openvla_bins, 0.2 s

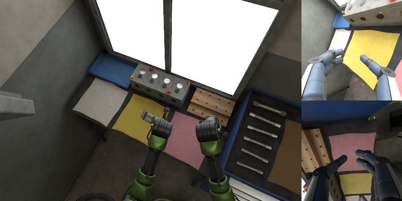R 260 161 1094, 7 44 89, -46 81 -37, 20, tips 0 -19 145, 12 18 147, -12 18 146. L -5 81 1173, -47 -26 84, 78 32 54, 40, tips 0 29 146, 12 -28 147, -12 -28 147. Base. Camera 1247, -7 -44 -90

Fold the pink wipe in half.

128 128 128 128 128 128 41 128 128 128 128 128 128 128 128 128 134 136 131 125 139 79 81 128 128 128 128 128 128 128 128 128 128 128 128
